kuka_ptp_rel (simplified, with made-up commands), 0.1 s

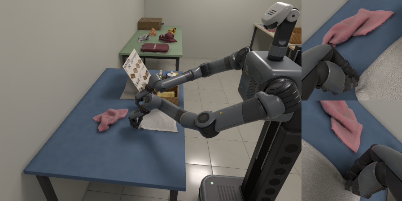R joints 39 46 -47 78 41 -52 35, 693 -260 19, -4 1 -100, 100 8 -4, 0, tips 15 38 124, 24 53 125, 6 51 125, -13 40 64. L joints 58 12 -65 59 27 -59 61, 691 -49 22, -2 0 -100, -100 9 2, 0, tips 16 -43 123, 24 -50 125, 6 -45 124, -13 -40 61. Torso joints 660. Base. Camera 500 901 789, 9 -85 -52, -99 -11 -1

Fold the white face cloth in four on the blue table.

R: PTP_REL {A1 0.02, A2 -0.03, A3 -0.01, A4 -0.08, A5 0.03, A6 0.03, A7 -0.04}
R: SET_ring({ring_x 0.0, ring_y 0.0, ring_z -0.9})
L: PTP_REL {A1 0.02, A2 0.01, A3 0.04, A4 0.04, A5 0.03, A6 -0.06, A7 -0.03}
L: SET_ring({ring_x 0.0, ring_y -0.5, ring_z -1.5})
